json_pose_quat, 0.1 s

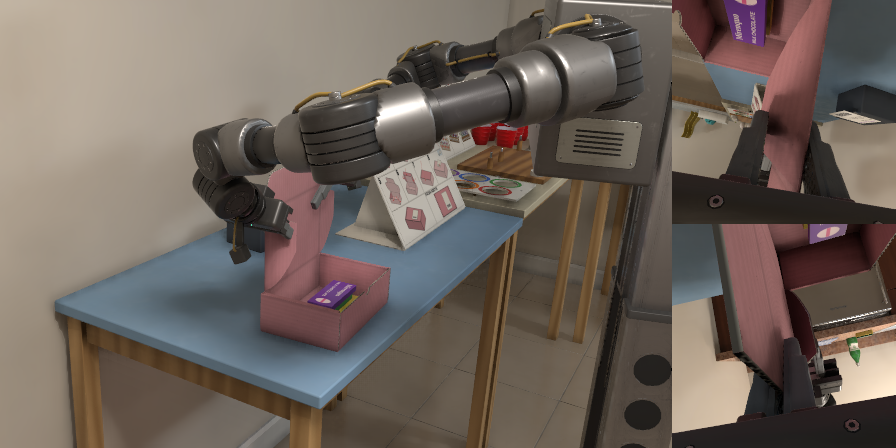R 529 -9 196, 18 83 -53, -97 22 2, 3. L 552 148 186, -19 -80 -57, 97 -23 -2, 26. Base. Camera 208 1336 629, 19 -93 -33, -98 -21 5
{"right": {"position": [0.529, -0.009, 0.196], "rotation": [0.373, -0.542, 0.688, 0.307], "gripper": 0.003}, "left": {"position": [0.552, 0.148, 0.186], "rotation": [0.282, 0.692, 0.554, -0.366], "gripper": 0.026}, "base": [0.000, 0.000, 0.000]}

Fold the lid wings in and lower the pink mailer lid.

{"right": {"position": [0.529, -0.008, 0.196], "rotation": [0.374, -0.541, 0.688, 0.307], "gripper": 0.000}, "left": {"position": [0.558, 0.142, 0.185], "rotation": [0.281, 0.692, 0.556, -0.365], "gripper": 0.016}}
